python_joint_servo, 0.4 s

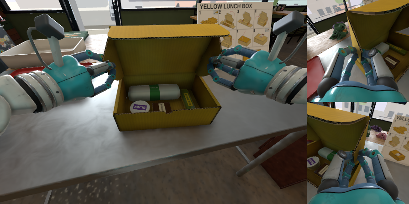R joints -9 11 -15 125 -150 31 -73, 448 -155 164, 88 47 -11, 33 -74 -58, 3, tips 0 -9 123, 11 0 122, 0 7 122, -11 0 125. L joints -16 -8 -16 127 -154 39 -93, 428 108 160, 88 -45 -15, -32 -79 52, 2, tips 0 8 123, 12 0 124, 0 -7 123, -10 0 124. Torso joints 490. Base. Head 0 42. Camera 160 0 290, 74 0 -67, 0 -100 0
right.servo_j([-0.150, 0.199, -0.263, 2.186, -2.624, 0.539, -1.274])
right.gripper.move(0.003)
right.move_thumb(0.000, -0.009, 0.123)
right.move_index(0.011, 0.000, 0.122)
right.move_middle(0.000, 0.007, 0.122)
right.move_ring(-0.011, 0.000, 0.125)
left.servo_j([-0.274, -0.137, -0.281, 2.220, -2.692, 0.679, -1.616])
left.gripper.move(0.002)
left.move_thumb(0.000, 0.008, 0.123)
left.move_index(0.012, 0.000, 0.124)
left.move_middle(0.000, -0.007, 0.123)
left.move_ring(-0.010, 0.000, 0.124)
torso.move(0.490)
base.move(0.000, 0.000, 0.000)
head.move(0.002, 0.734)

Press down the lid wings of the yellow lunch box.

right.servo_j([-0.113, 0.207, -0.272, 2.180, -2.615, 0.563, -1.276])
right.gripper.move(0.000)
right.move_thumb(0.000, 0.006, 0.113)
right.move_index(-0.011, 0.000, 0.109)
right.move_middle(0.000, -0.014, 0.108)
right.move_ring(0.014, 0.000, 0.107)
left.servo_j([-0.233, -0.160, -0.297, 2.197, -2.718, 0.707, -1.618])
left.gripper.move(0.000)
left.move_thumb(0.000, -0.007, 0.114)
left.move_index(-0.014, 0.000, 0.108)
left.move_middle(0.001, 0.014, 0.108)
left.move_ring(0.012, 0.000, 0.109)
